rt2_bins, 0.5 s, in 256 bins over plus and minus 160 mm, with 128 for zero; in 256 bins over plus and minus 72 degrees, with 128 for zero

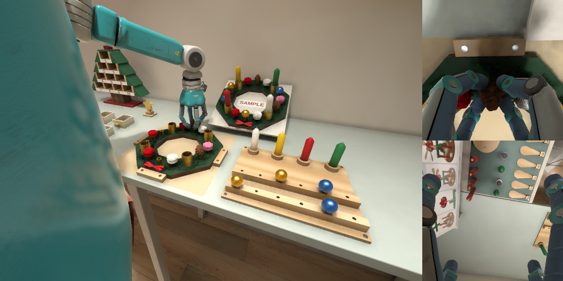R 521 -255 407, 0 0 -100, 0 100 0, 126, tips 0 -73 123, 72 0 123, 0 72 123, -72 0 123. L 391 590 37, 0 1 -100, 98 -20 0, 19, tips 0 15 123, 16 0 123, 0 -17 123, -16 0 123. Base. Head 57 31. Camera 126 75 314, 47 72 -51, 83 -55 0

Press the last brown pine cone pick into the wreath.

0 128 128 128 128 128 128 0 128 128 128 128 128 128 128 128 128 128 128 128 127 128 124 128 128 128 244 128 139 134 141 128 135 128 113 137 114 128 135 128 128 128 128 128
